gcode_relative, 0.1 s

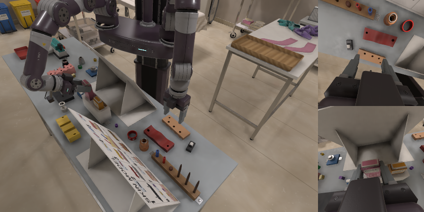R 395 -110 1031, -78 34 -53, 41 91 -1, 49. L 388 333 1025, 0 0 -100, -29 -96 0, 66. Base. Camera 934 456 1611, -68 -24 -69, -38 92 6

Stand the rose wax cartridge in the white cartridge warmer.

T1 G91 G1 X0.0 Y-0.1 Z-3.6 A0.0 B0.0 C0.0 S39.4
